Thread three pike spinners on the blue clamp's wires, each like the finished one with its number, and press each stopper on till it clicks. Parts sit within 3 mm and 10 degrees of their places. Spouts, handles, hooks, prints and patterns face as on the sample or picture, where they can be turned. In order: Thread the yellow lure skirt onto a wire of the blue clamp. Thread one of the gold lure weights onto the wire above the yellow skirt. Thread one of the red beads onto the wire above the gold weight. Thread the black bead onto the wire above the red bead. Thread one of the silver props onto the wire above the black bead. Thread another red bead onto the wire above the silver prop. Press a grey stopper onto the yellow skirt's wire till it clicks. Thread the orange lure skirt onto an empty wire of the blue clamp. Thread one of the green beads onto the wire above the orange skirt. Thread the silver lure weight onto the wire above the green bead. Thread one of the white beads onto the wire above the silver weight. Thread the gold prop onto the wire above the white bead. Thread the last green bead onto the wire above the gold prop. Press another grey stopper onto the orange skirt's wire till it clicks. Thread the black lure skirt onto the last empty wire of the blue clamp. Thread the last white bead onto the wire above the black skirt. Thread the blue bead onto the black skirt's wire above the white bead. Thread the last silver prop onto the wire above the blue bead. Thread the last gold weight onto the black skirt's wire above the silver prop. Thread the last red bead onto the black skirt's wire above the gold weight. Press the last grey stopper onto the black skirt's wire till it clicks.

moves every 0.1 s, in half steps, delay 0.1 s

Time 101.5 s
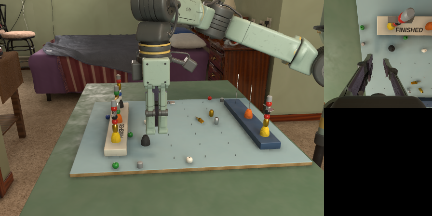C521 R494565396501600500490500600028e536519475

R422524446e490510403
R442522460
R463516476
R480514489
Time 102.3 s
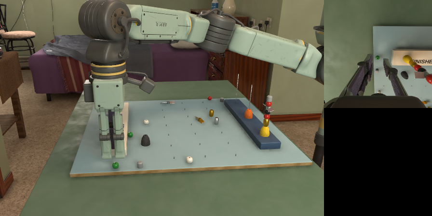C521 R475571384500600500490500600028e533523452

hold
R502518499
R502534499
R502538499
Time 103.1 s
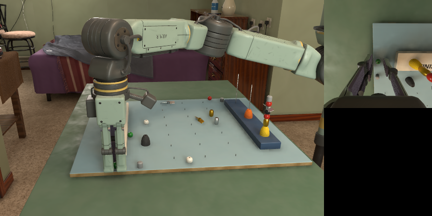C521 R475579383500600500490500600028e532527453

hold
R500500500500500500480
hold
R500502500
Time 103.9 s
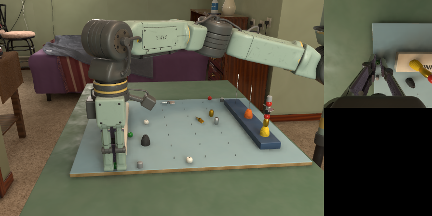C521 R475580383500600500490500600012e532527454

hold
R503486500
R510472505
R531458521
R554454538
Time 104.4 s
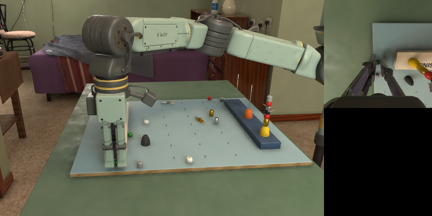C521 R476577384500600500490500600012e532526454

R573452553
R582454558
R591458562
R591460562
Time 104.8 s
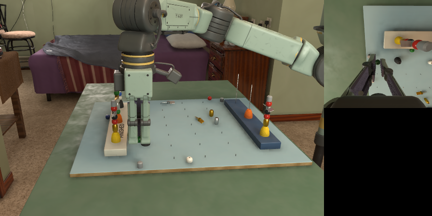C521 R490568393498600499490501600012e536518471

R591464562
R592464563
R591468562e544470575
R592468563e539490572
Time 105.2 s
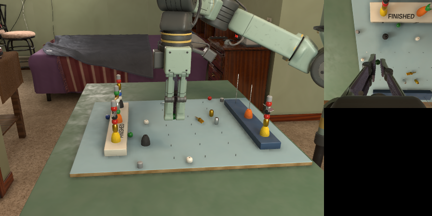C521 R508560406498600499490501600012e543512489

R593470565e532512570
R592472563e536512566
R593472565
R592474563
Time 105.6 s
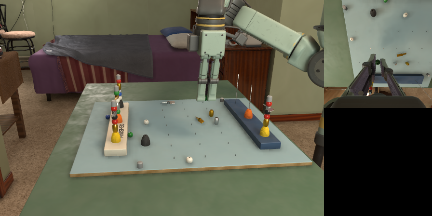C521 R527553419499600499490501600012e552512505

R593478565
R592482563e560500560
R585486559e567492556
R576492551e560496548
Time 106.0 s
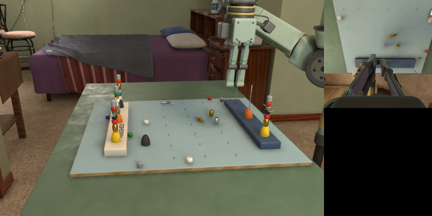C521 R544549431498600499490500600012e563512518

R556500537e541506536
R534506524
R516508512
R507506505
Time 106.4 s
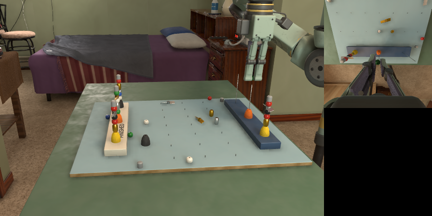C521 R558548440499600500490500600012e573512526

R503504500
hold
hold
hold
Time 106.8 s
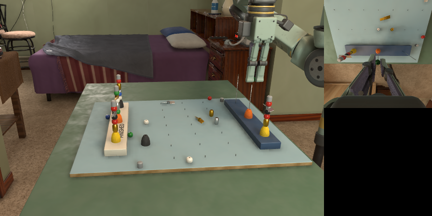C521 R559549441500600500490500600012e573513527

R500502500
R500506503
R500508503
R500510500
R500510500
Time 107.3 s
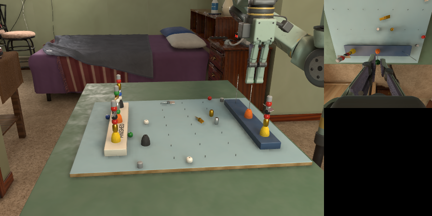C521 R559551441500600500490500600012e573514527

R500510500
R500508500
hold
hold
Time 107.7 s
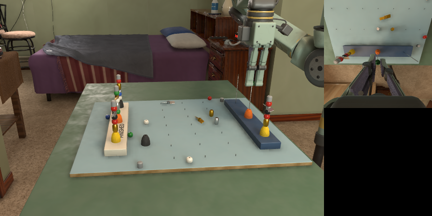C521 R559552441500600500490500600012e573514528

hold
R500514500
R500530500
R500548500
R500556500e499520508
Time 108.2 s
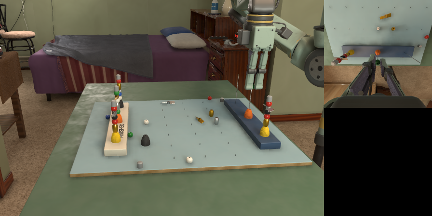C521 R559555441500600500490500600012e573516528

R500552500500502500500e501514507
R500542500
R500528500500500500500
R500518500
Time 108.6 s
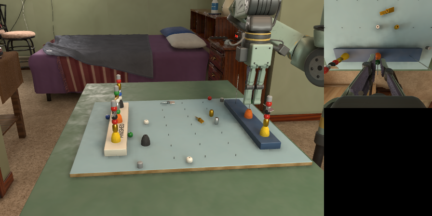C521 R559566441500600500491500600012e572519529

R500510500
R500506500500500500512
R500504500
hold
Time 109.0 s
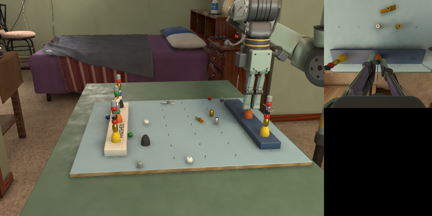C521 R559569441500600500491500600013e572521530

hold
hold
hold
R500484500500500500504
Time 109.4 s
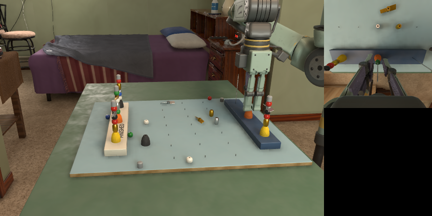C521 R559569441500600500491500600024e572521530

R496470501
R477470498
R456480495
R431494491
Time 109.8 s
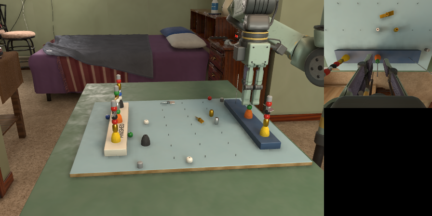C521 R556564441500600500491500600028e572520529

R417508490e470502478
R423522490
R439530494
R462530496
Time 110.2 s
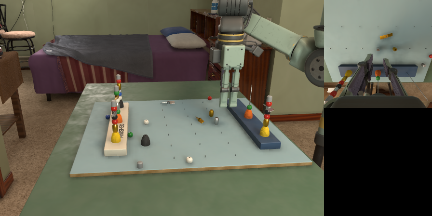C521 R541566439501600500491500600028e566520525

R482524497
R493516498
R497512500
hold
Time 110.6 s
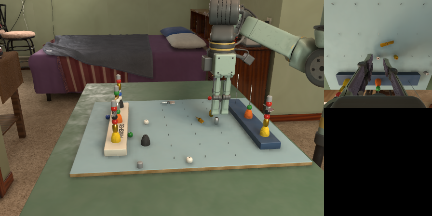C521 R537571439500600500491500600028e563523524

hold
hold
hold
R500518500
R501534502
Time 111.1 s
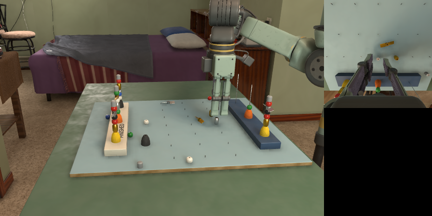C521 R537572439500600500491500600028e563523524

R501536502
R500526500
R500516500
R500510500
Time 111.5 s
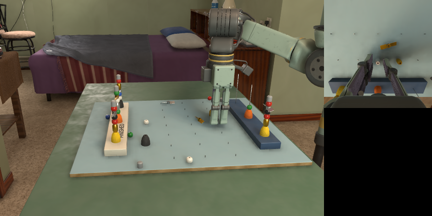C521 R537578439500600500491500600028e563526525

R500506500
hold
hold
R500500500500500500480
hold
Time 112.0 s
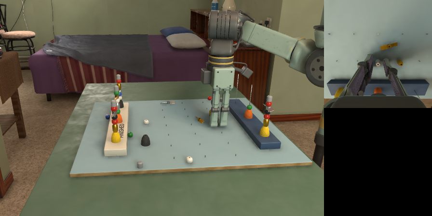C521 R537579439500600500491500600028e563527525

hold
hold
hold
hold
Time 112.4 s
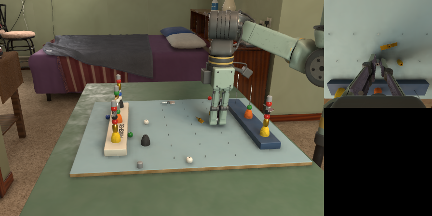C521 R537579439500600500491500600011e563527525

hold
hold
R500488500
R500470500
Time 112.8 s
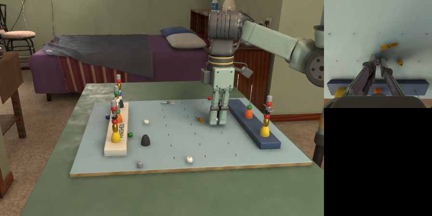C521 R537579439500600500491500600010e563527525

R506444500
R511422501
R527410503
R542410506e526452499
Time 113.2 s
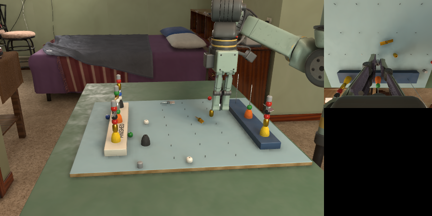C521 R538569439500600500491500600010e564523524

R558416506
R569424506
R569448506
R562468507
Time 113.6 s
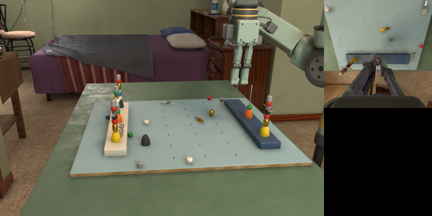C521 R551549440499600500491500600010e570514525

R545492506
R527508503
R511514501
R503510500
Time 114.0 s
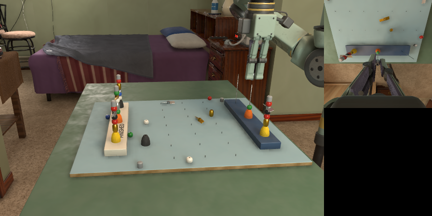C521 R559548441500600500491500600010e573512527

hold
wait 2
R500502500
R500506500
R500508500e504498502
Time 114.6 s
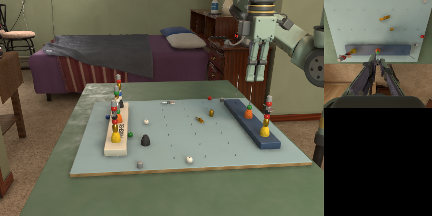C521 R559549441500600500491500600010e573513527

R500510500
R500510500
R500510500
R500508500
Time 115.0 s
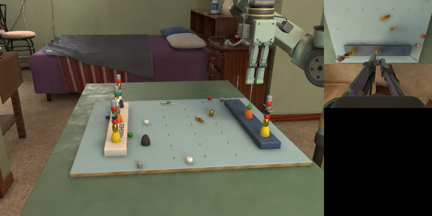C521 R559551441500600500491500600010e574513527

hold
hold
hold
R500516500
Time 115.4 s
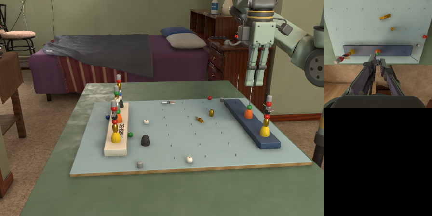C521 R559552441500600500491500600010e573514527

R500536500
R500550500
R500554500
R500544500
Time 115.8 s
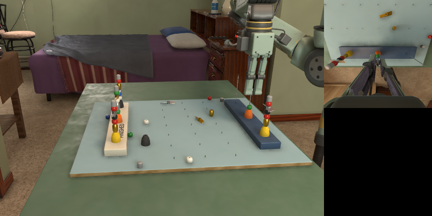C521 R559560441500600500491500600010e573516528

R500528500e502508506
R500514500
R500508500500498500512
R500504500
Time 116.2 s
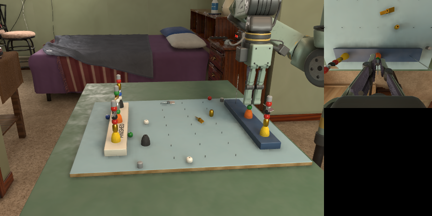C521 R559565441500600500491500600010e573519529

hold
hold
hold
hold
R500478500500500500505
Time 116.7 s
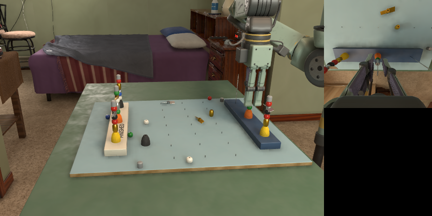C521 R559566441500600500490500599022e572519529

R500454500
R498438501
R494438500
R473452499
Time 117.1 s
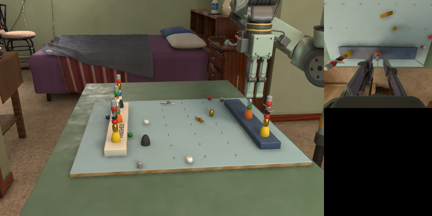C521 R559558441500600500490500599027e573517528

R451470498e490484485
R421486497
R401498496
R391508496
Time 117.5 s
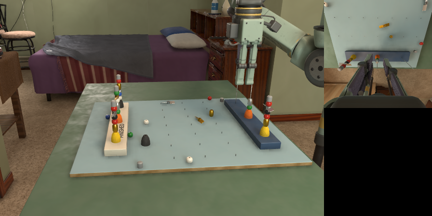C521 R550550441501600500490500599027e570514525

R390514495500502503500
R390518495e462510472
R393522495e463510469
R393528495e461514467
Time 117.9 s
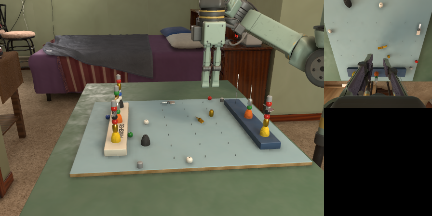C521 R527552440501600500491500600027e562516519

R395532495
R395538495
R398542496
R408550495
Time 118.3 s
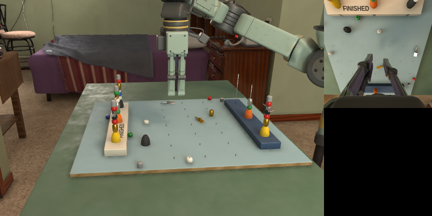C521 R505559439501600500491500600027e553520512

R425550496
R451544498
R472534498
R489522499
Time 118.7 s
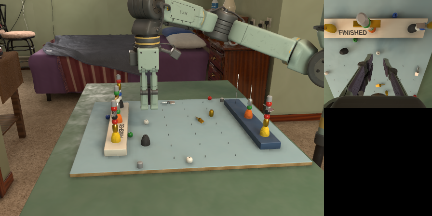C521 R489568439501600500491500600027e547525506

R497514500
hold
hold
hold
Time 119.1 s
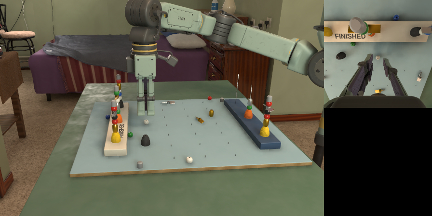C521 R488572438500600500491500600027e546527506

R500518500
R500534500
R500536500
R500526500
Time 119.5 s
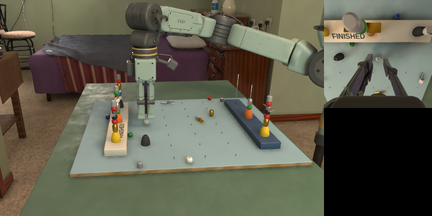C521 R488575438500600500491500600027e546529506

R500518500
R500512500
hold
hold
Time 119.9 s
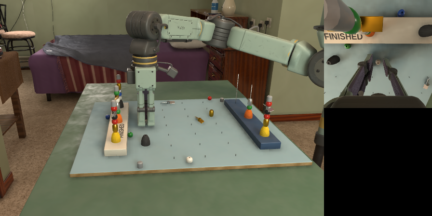C521 R488579438500600500491500600027e546531507

R500500500500498500481
hold
hold
hold
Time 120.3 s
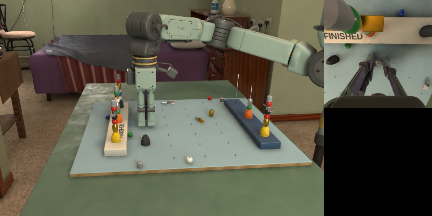C521 R488580438500600500490500599020e546531507

hold
hold
hold
hold
R503488500
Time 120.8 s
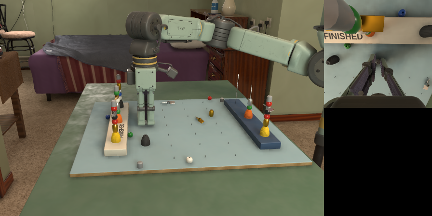C521 R488580438500600500490500599012e546531507

R508472501
R533454501
R558446503
R579444503
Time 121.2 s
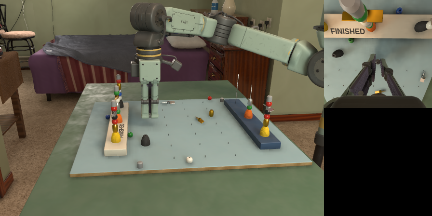C521 R492573438499600500490500600012e547528508

R589446505
R596450504
R599454504
R600456503
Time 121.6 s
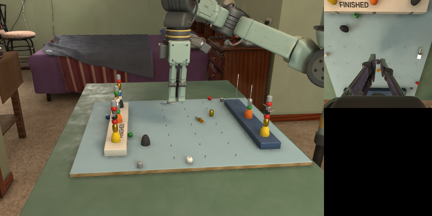C521 R511562439499600500490500599012e555522515

R603458503
R602462504
R602464504e541474523
R606466503
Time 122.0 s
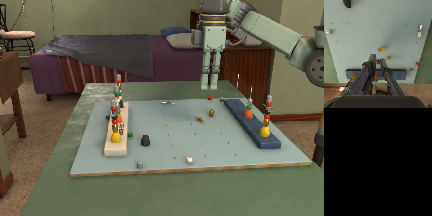C521 R532553440499600500490500599012e563518521

R603472503
R593480504
R581488504500502497500
R557496501
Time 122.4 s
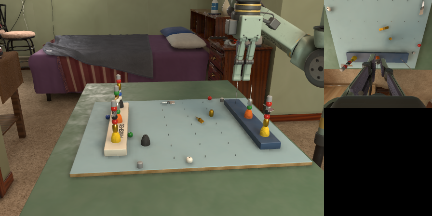C521 R553548441499600500490500600012e571513525

R535504501500500497500e512494505
R517508498
R507508499
hold
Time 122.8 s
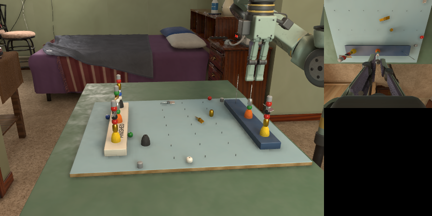C521 R559549441500600500490500600012e574512527

hold
hold
R500502500
R501506502
R501508502
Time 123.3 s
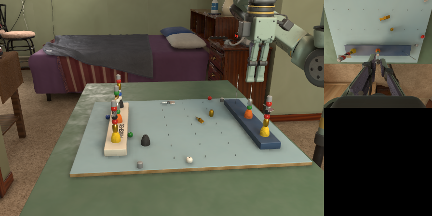C521 R559550441500600500490500600012e574512527

R500508500
R500510500
R500510500
R500508500
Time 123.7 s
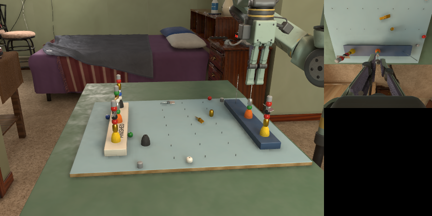C521 R560552441500600500490500600012e573513527

hold
hold
hold
R500514500
R500526500
